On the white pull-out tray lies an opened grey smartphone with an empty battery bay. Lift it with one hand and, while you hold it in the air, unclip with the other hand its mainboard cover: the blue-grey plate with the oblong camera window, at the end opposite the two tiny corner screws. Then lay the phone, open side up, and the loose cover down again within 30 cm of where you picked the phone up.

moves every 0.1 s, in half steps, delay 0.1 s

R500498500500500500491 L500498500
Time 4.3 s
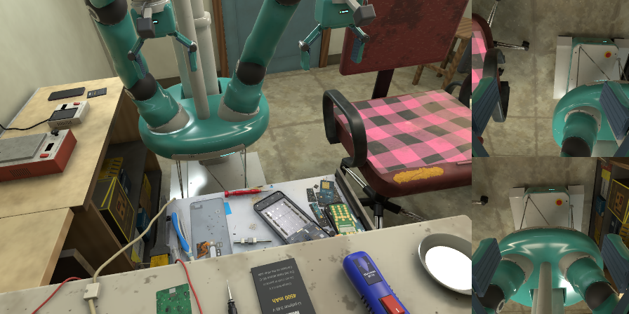C542 R459566392500600500401500487096e419541441 L544570393500600500401500487096e531544456

R513510489494496499500
R535528468485490495500
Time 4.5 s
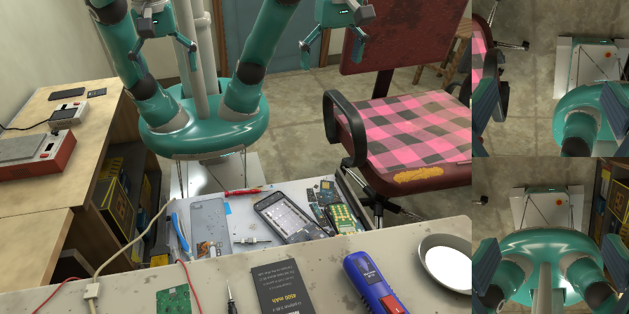C542 R459566392500600500401500487092e419541441 L544570393500600500401500487096e531544456

R554544455481486492500
R563552446477484490500
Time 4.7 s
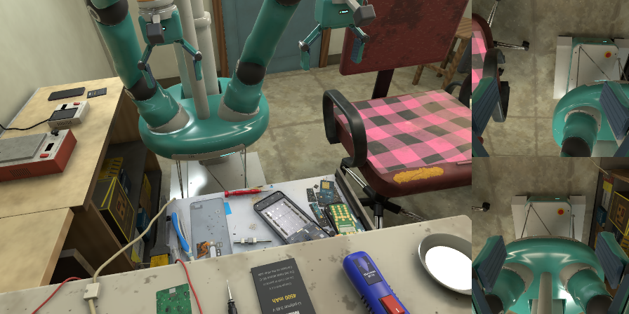C542 R464571387502600494402501482087e419541441 L544570393500600500401500487096e531544456

R567556441473482491500
R567556441473482491500 L500496502
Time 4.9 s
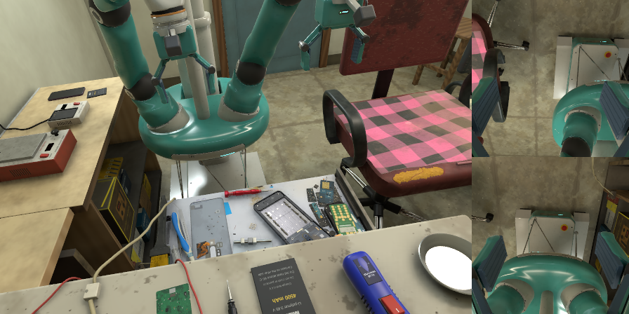C542 R471577381506599486403503476087e421542440 L544570393500600500401500487096e531544456

R569556443473482491500
R567556441473482491500
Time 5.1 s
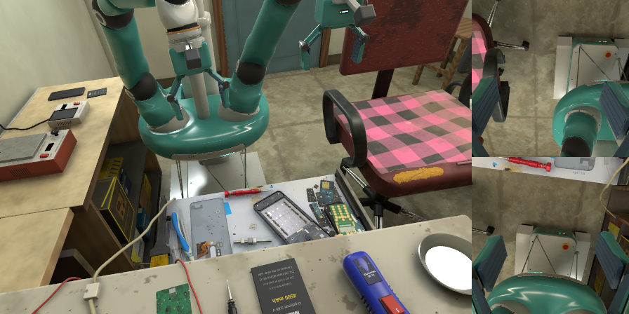C542 R478583375510597477405503470087e423543439 L544570393500600500401500487096e531544456

R569556441473482489500
R567554441473482489500
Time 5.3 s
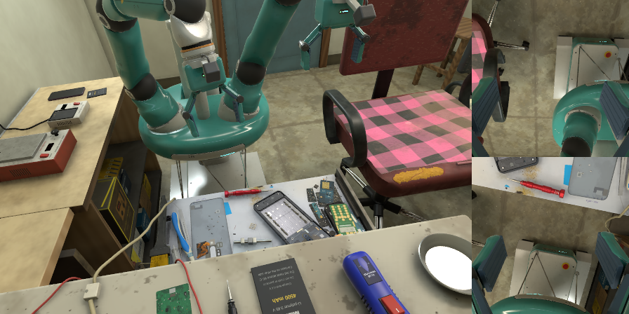C542 R485589369515594469407503463087e425544437 L544570393500600500401500487096e531544456

R567554441473482489500
R567556441473482491500
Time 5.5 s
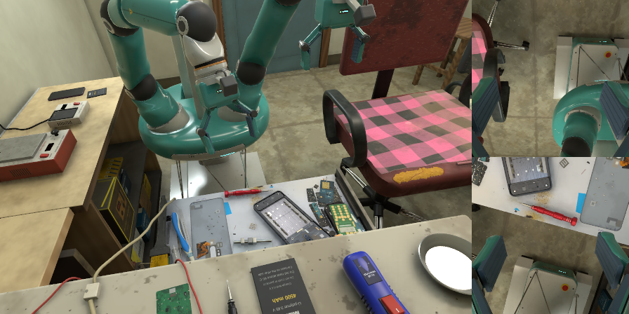C542 R492596362521590461410502457087e427547435 L544570393500600500401500487096e531544456

R565558441477484490500
R563560442481488492500
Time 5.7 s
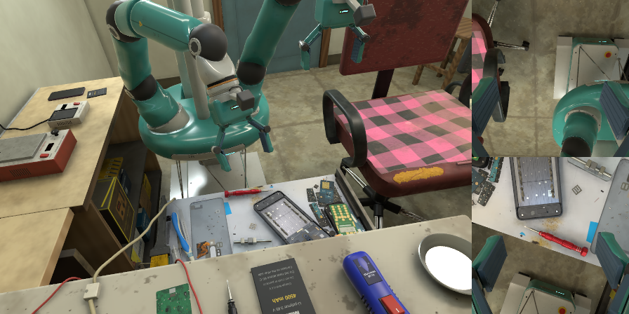C542 R499602356526585455413501451087e431550432 L544570393500600500401500487096e531544456

R551554447485492493500
R538548456
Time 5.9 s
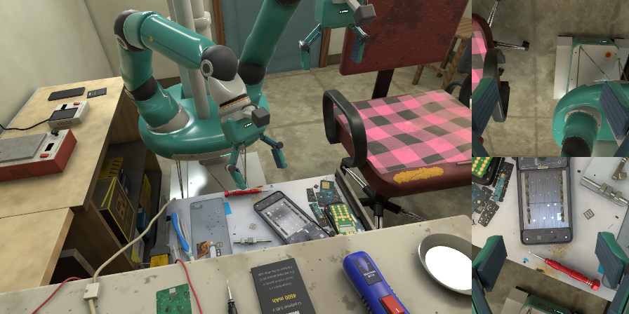C542 R506609350530582451415500447087e435554429 L544570393500600500401500487096e531544456

R521530470
R509512487
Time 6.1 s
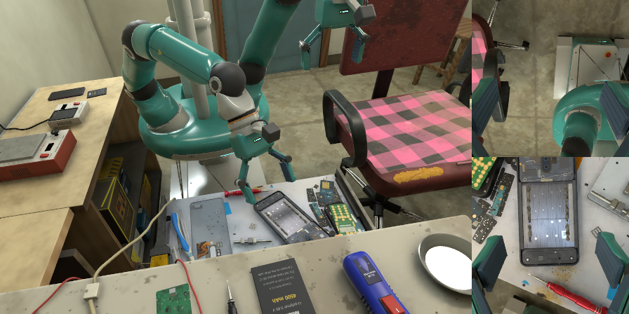C542 R509614346531581450415500447087e439559425 L544570393500600500401500487096e531544456

hold
R500496502
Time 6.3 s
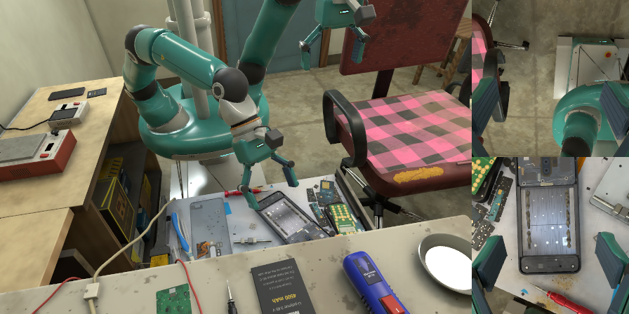C542 R510615345532581450415500447087e440562424 L544570393500600500401500487096e531544456

hold
hold
hold
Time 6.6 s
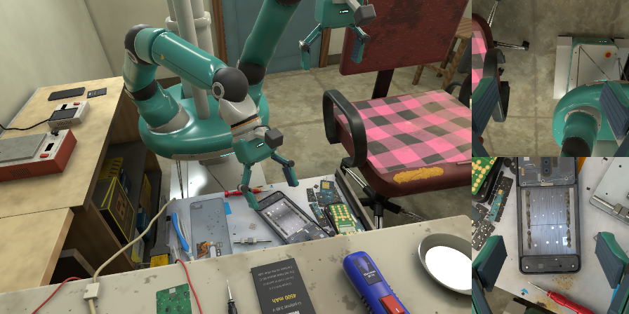C542 R510615345532581450415500447087e440561424 L544570393500600500401500487096e531544456

R500494502
hold
hold
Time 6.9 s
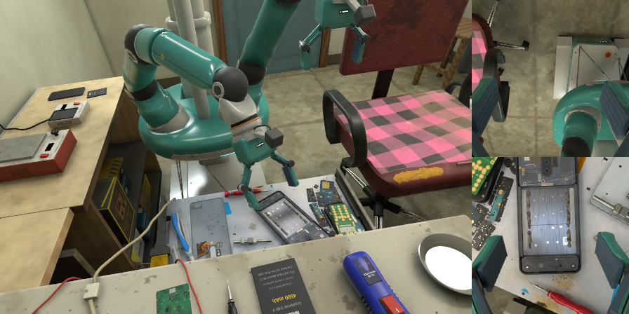C542 R510614345532580450415500447087e440561424 L544570393500600500401500487096e531544456

hold
R506512495
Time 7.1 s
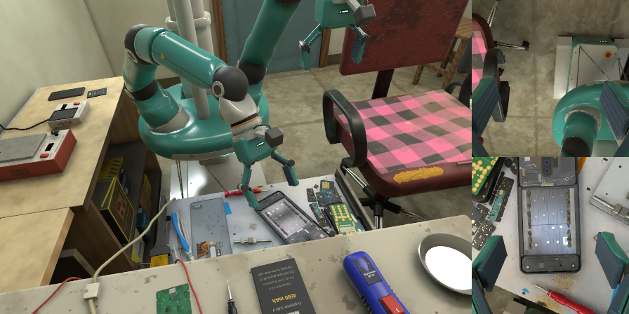C542 R510614345532580450415500447087e440561424 L544570393500600500401500487096e531544456

R509528491498500500500
R509532491
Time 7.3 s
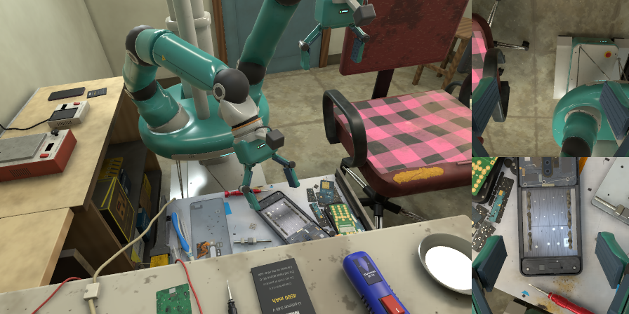C542 R511616344532580450415500447087e440562424 L544570393500600500401500487096e531544456

R506526495498500498500
R504520498
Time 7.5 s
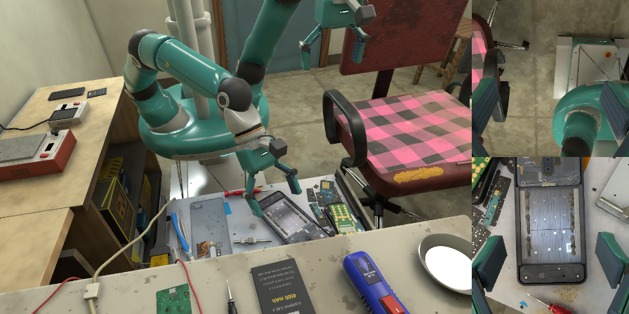C542 R512620343532580449415500447087e442564423 L544570393500600500401500487096e531544456

R502514498
R500506498
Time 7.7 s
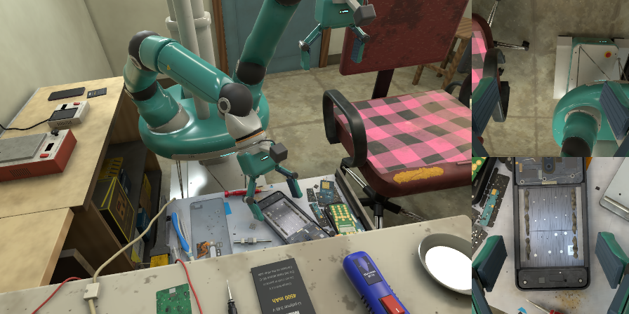C542 R512622343532580449415500447087e442565422 L544570393500600500401500487096e531544456

R500500500
R500498502
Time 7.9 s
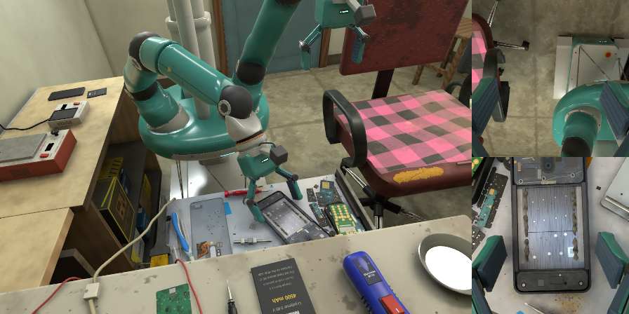C542 R512623343532580449415500447087e442565422 L544570393500600500401500487096e531544456

R500498502500500500477
hold
hold
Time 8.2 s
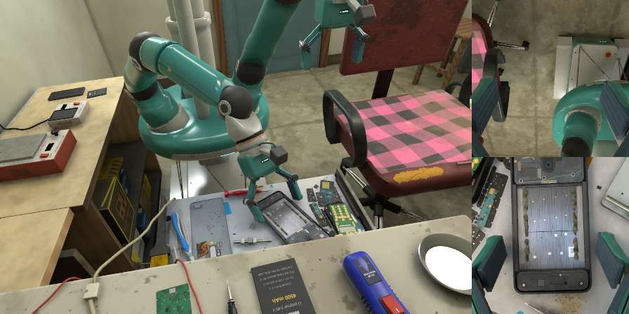C542 R512623343532580449415500447087e442565422 L544570393500600500401500487096e531544456

hold
hold
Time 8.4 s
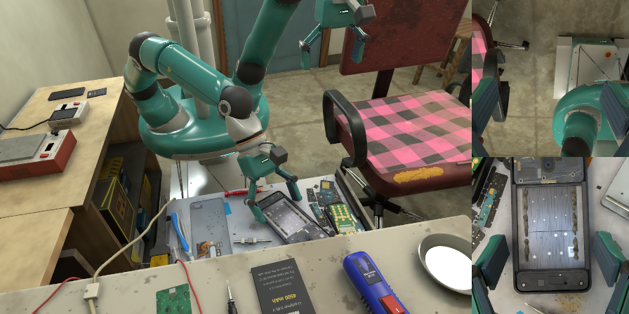C542 R512623343532580449415500447078e442565422 L544570393500600500401500487096e531544456

hold
R500494502 L496500498500502500463
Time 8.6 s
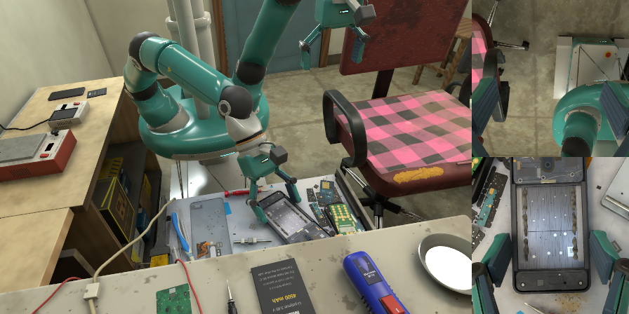C542 R512623343532580449415500447076e442565422 L544570393500600500401500487096e531544456

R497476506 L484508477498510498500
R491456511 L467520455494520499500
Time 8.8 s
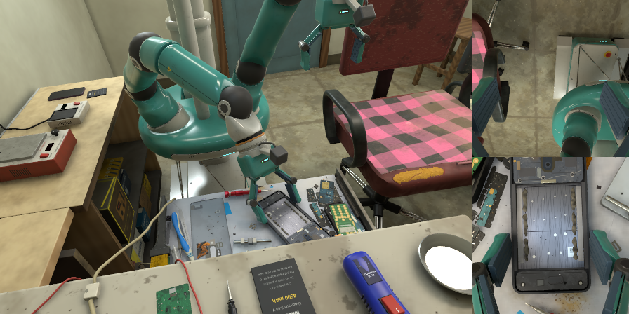C542 R512623343532580449415500447075e442565422 L544570393500600500401500488096e531544456

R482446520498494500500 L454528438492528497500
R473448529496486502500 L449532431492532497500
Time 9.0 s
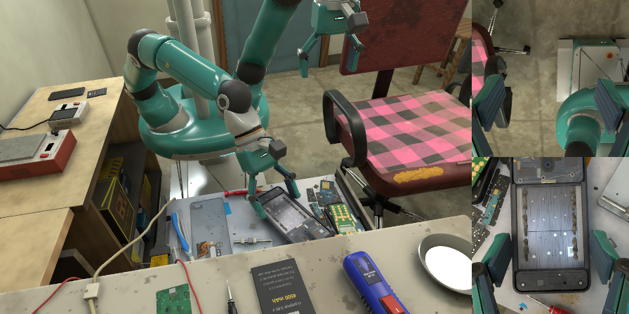C542 R511619344532580449415500447076e441563423 L540572388501600498400500495081e529545453

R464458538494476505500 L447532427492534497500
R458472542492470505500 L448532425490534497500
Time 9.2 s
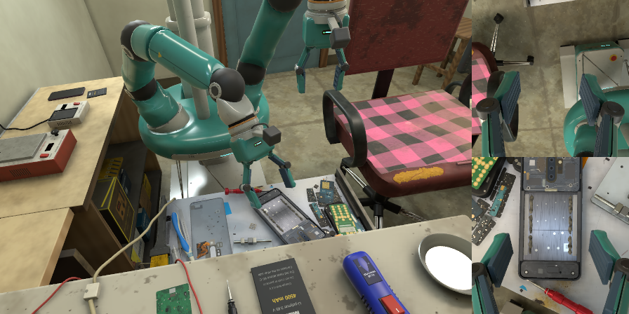C542 R508613347534579449418498443076e437558426 L535576381501600495400502506059e527546449

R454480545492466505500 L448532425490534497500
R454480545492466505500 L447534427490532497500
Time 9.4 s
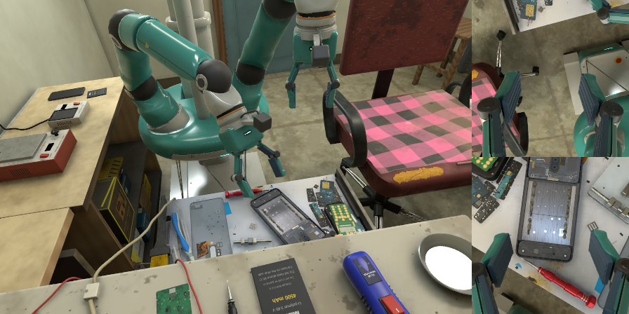C542 R504610351538578451425495434076e430552429 L529580372502600492402503519059e524549443

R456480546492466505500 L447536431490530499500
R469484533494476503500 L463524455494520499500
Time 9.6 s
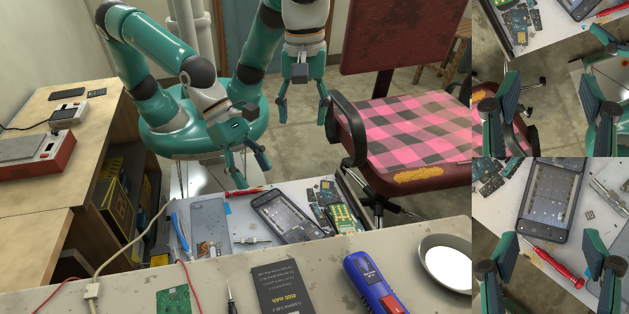C542 R499609356543577453434492425064e423548432 L524584364502599489405505531059e520553438

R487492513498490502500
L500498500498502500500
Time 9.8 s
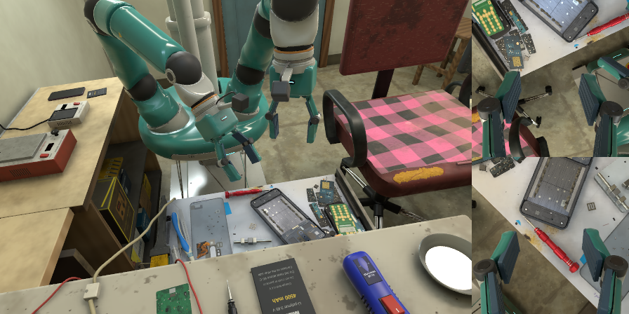C542 R495607360547576456442489419064e418545435 L519587359501599486408506539059e517556433

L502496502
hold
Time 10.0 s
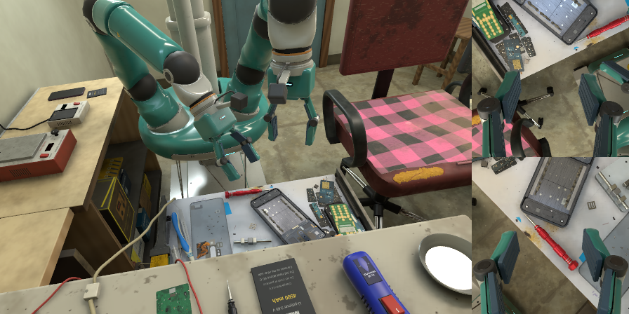C542 R495607360547577456443489419064e418545435 L519587359501599486408507539059e517556434

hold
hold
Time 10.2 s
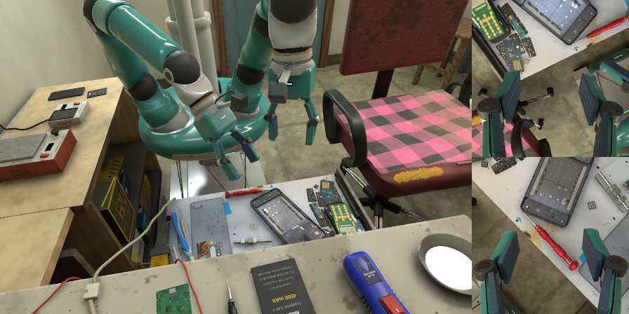C542 R495607360547577456443489419064e418545435 L519587359501599486408507540059e518556434

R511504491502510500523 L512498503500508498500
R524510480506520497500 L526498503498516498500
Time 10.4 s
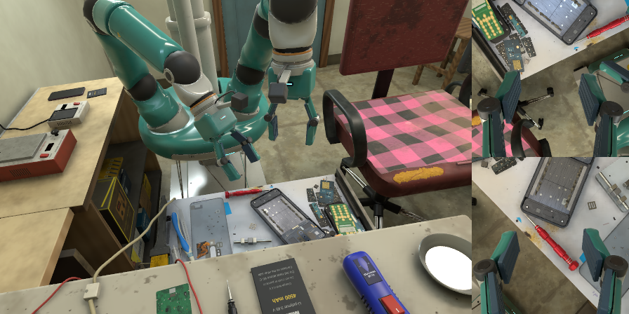C542 R495607360546577456442489419064e418545435 L519587359501599486409507540059e518556434

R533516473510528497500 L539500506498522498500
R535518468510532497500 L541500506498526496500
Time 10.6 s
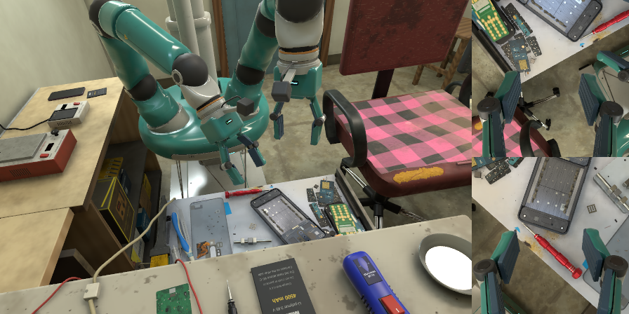C542 R499609357543578454435492424065e422547433 L523587359501599485412508546059e519556435

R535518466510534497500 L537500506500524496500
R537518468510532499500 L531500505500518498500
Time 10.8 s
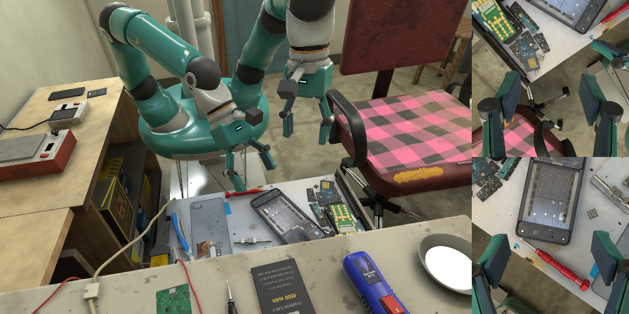C542 R502611353538579453426495433086e427550430 L527588360501599484417510555059e522555436

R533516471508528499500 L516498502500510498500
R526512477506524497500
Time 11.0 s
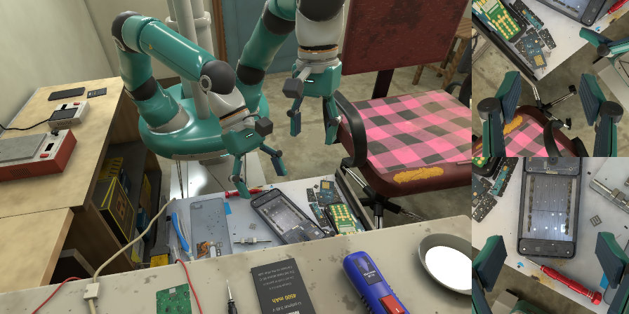C542 R506613350533581452419498442087e434555427 L530588360500599484420510560059e523555436

R515504488
R506498497500504500500
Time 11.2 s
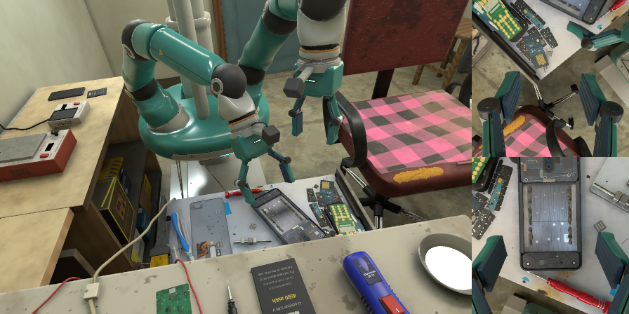C542 R509615348530582451414500448087e439559426 L530588360501599484421510560059e524555436

R500496500500500500500
hold
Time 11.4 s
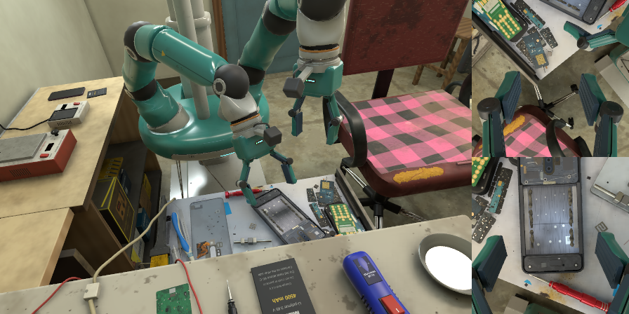C542 R509615347529582451414500449087e440560425 L530588360501599484421510560059e523555436

hold
hold
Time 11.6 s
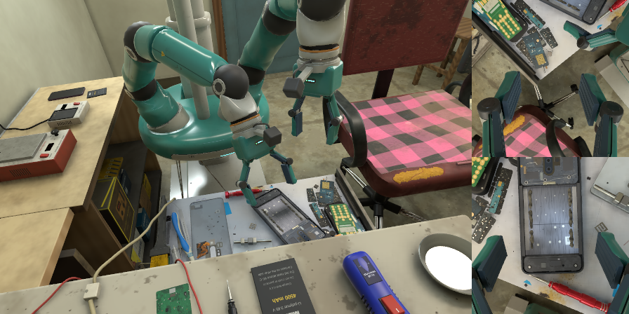C542 R509615347530582451414500449087e440560425 L530588360501599484421510560059e523555436

hold
L500496502
L500494502
hold
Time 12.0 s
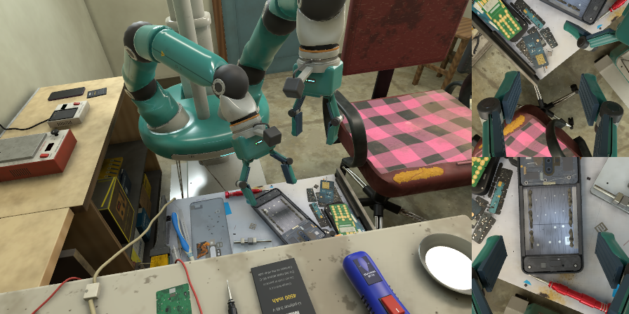C542 R509615347530582451414500449087e440560425 L530588360501599484421510560059e523555436

hold
hold
R504512496
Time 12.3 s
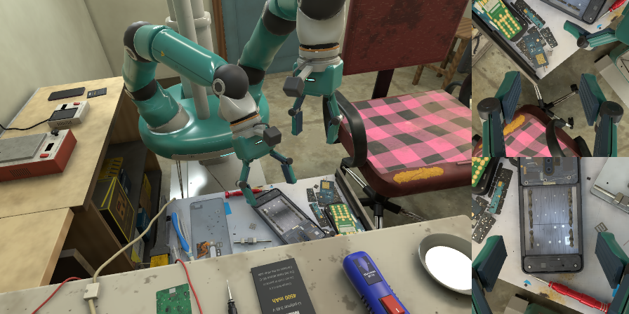C542 R509615347530582451414500449087e440560425 L530588360501599484421510560059e523555436

R505526489
R505530489
